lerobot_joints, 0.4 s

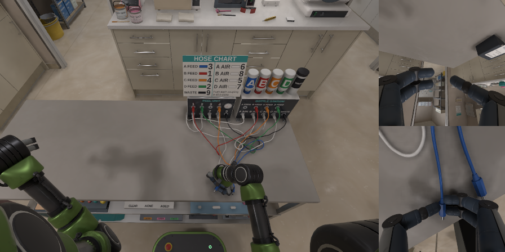R joints -5 -21 121 33 -75 134, 354 -127 849, -7 7 -100, -62 -79 -1, 5, tips 0 -11 126, 12 11 129, -12 12 130. L joints 45 3 134 -26 -84 -106, 412 583 1108, 61 32 -72, -41 91 5, 27, tips 0 23 129, 12 -21 130, -12 -21 130. Torso joints 669. Base. Head 0 54. Camera 104 1 1665, 58 0 -81, 0 -100 0
{"right_j1.pos": -5.3, "right_j2.pos": -20.7, "right_j3.pos": 120.8, "right_j4.pos": 32.6, "right_j5.pos": -75.2, "right_j6.pos": 134.1, "right_grip.pos": 4, "right_thumb_x.pos": 0.0, "right_thumb_y.pos": -10.6, "right_thumb_z.pos": 126.4, "right_index_x.pos": 11.5, "right_index_y.pos": 10.5, "right_index_z.pos": 128.9, "right_middle_x.pos": -11.5, "right_middle_y.pos": 12.1, "right_middle_z.pos": 129.8, "left_j1.pos": 45.3, "left_j2.pos": 3.1, "left_j3.pos": 134.4, "left_j4.pos": -26.2, "left_j5.pos": -83.6, "left_j6.pos": -105.7, "left_grip.pos": 21, "left_thumb_x.pos": 0.0, "left_thumb_y.pos": 22.6, "left_thumb_z.pos": 129.5, "left_index_x.pos": 11.5, "left_index_y.pos": -21.1, "left_index_z.pos": 130.4, "left_middle_x.pos": -11.5, "left_middle_y.pos": -21.1, "left_middle_z.pos": 130.1, "t1.pos": 669.3, "forward.pos": 0.0, "left.pos": 0.0, "turn_left.pos": 0.0, "pan.pos": -0.1, "tilt.pos": 54.5}

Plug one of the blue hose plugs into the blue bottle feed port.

{"right_j1.pos": -2.7, "right_j2.pos": -15.4, "right_j3.pos": 125.6, "right_j4.pos": 36.2, "right_j5.pos": -90.3, "right_j6.pos": 130.3, "right_grip.pos": 0, "right_thumb_x.pos": 0.0, "right_thumb_y.pos": 5.5, "right_thumb_z.pos": 115.1, "right_index_x.pos": 11.5, "right_index_y.pos": -3.1, "right_index_z.pos": 121.8, "right_middle_x.pos": -11.5, "right_middle_y.pos": -3.3, "right_middle_z.pos": 121.3, "left_j1.pos": 45.2, "left_j2.pos": 3.2, "left_j3.pos": 134.4, "left_j4.pos": -26.2, "left_j5.pos": -83.6, "left_j6.pos": -105.7, "left_grip.pos": 21, "left_thumb_x.pos": 0.0, "left_thumb_y.pos": 22.4, "left_thumb_z.pos": 129.4, "left_index_x.pos": 11.5, "left_index_y.pos": -21.9, "left_index_z.pos": 130.3, "left_middle_x.pos": -11.5, "left_middle_y.pos": -21.6, "left_middle_z.pos": 130.2, "t1.pos": 669.2, "forward.pos": 0.0, "left.pos": 0.1, "turn_left.pos": 0.0, "pan.pos": 0.1, "tilt.pos": 54.5}
